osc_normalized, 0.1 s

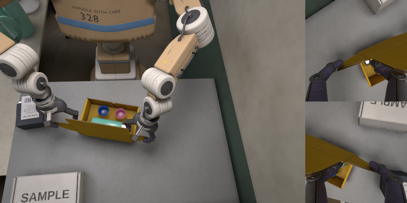R 490 -172 211, 28 12 -95, 14 -99 -8, 58, tips 0 -38 146, 0 37 146. L 553 102 211, 19 -24 -95, -56 -82 9, 59, tips 0 38 146, 0 -37 147. Base. Camera 690 76 960, -34 12 -93, 8 99 10

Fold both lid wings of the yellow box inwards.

[-0.013, 0.001, -0.005, 0.017, 0.013, -0.131, 0.42, 0.000, 0.032, -0.006, 0.000, -0.050, -0.006, -0.010, 0.001, -0.001, 0.001, 0.012, 0.139, 0.44, 0.000, -0.038, -0.012, 0.000, 0.057, -0.019, 0.000, 0.000, 0.000]
